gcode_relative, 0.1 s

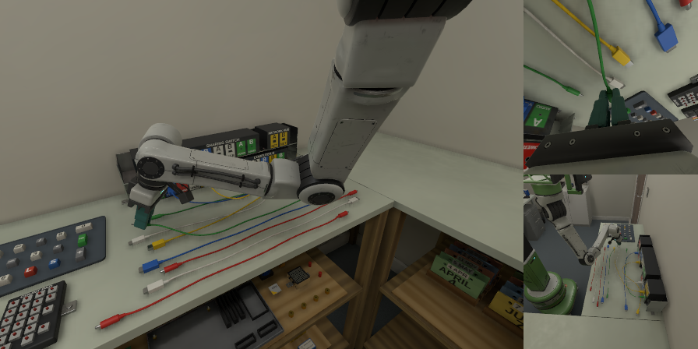R 741 266 56, 24 35 -91, -82 57 0, 10. Base. Camera 167 245 419, 78 -44 -45, -51 -86 -3

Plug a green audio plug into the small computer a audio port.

G91 G1 X8.7 Y-4.1 Z1.1 A0.0 B0.0 C-4.1 S0.0
